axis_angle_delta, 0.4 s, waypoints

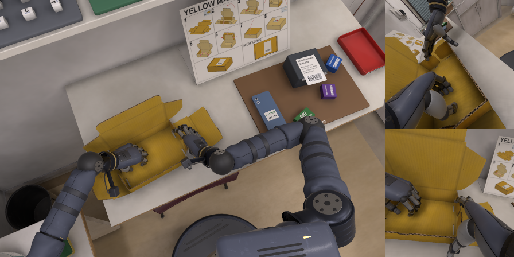R 452 -28 908, 11 46 -88, 97 -26 -1, 96, tips -10 -3 120, 22 129 107, 3 131 107, -12 131 105, -31 125 83. L 498 125 877, 1 1 -100, -4 100 1, 27, tips 16 -27 123, 21 -68 124, 4 -70 125, -12 -72 122, -27 -74 110. Base. Camera 173 81 1945, 31 -18 -94, -49 -87 0

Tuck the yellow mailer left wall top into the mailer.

right position: 0.3 0.0 -0.4; rotation: 0.19 0.98 -0.08 0.9; thumb: -0.1 0.1 0.0; index: -0.5 0.0 0.0; middle: 0.2 -0.4 0.2; ring: 0.0 0.0 0.0; little: 0.0 0.0 0.0
left position: 0.0 0.4 -0.9; rotation: 0.77 0.62 -0.13 0.8; gripper: 3.3; thumb: -0.1 0.4 0.1; index: 0.0 -0.3 0.1; middle: 0.0 -0.1 0.0; ring: 0.0 -0.1 0.0; little: 0.0 0.0 0.0
base: 0.0 0.0 0.0
